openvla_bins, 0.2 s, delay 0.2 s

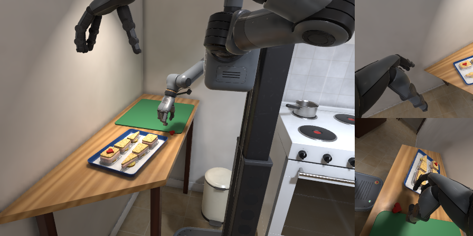R -50 24 1264, 0 88 48, -51 42 -76, 25, tips 17 18 108, 27 75 109, 6 44 75, -13 40 67. L -154 -166 563, -4 92 39, 100 7 -7, 96, tips 17 13 122, 29 -106 123, 6 -107 125, -18 -107 121. Base. Camera 603, 5 -92 -40

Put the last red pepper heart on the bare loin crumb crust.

132 137 136 136 135 128 68 128 128 128 128 128 128 128 128 128 128 128 128 128 128 128 128 128 128 255 128 128 128 128 128 128 128 128 128 128 128 128 128 128 128
